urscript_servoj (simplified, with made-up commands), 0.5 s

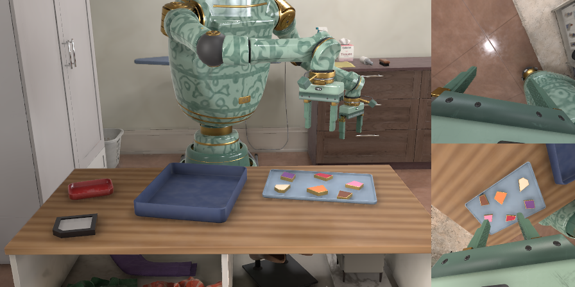R joints 90 25 -81 75 114 -109 157, 591 -131 835, -1 1 -100, -95 -30 1, 59. L joints -20 48 11 106 74 -91 32, 285 491 613, 0 1 -100, 0 -100 -1, 110. Torso joints 224. Camera 1398 -1224 1216, -72 63 -30, 67 75 -3
right: servoj([1.5746, 0.4337, -1.4139, 1.3017, 1.9978, -1.9079, 2.7318])
right: rq_move(119)
left: servoj([-0.3405, 0.8440, 0.1895, 1.8431, 1.2834, -1.5819, 0.5586])
left: rq_move(0)
set_torso([0.224])

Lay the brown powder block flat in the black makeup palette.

right: servoj([1.6533, 0.4869, -1.4436, 1.4305, 2.0237, -1.9045, 2.8097])
left: servoj([-0.4076, 0.8841, 0.2358, 1.9023, 1.2837, -1.5079, 0.5645])
set_torso([0.174])
